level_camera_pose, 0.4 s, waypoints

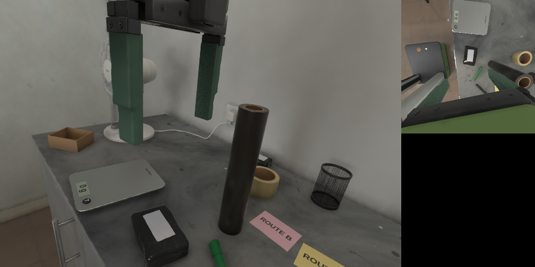R -23 82 242, 1 100 -1, 59 0 80, 110. Camera 327, 4 38 93, 99 -11 0
R494520311501600499559500580110

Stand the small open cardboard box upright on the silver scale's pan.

R464521339500600500547500588110
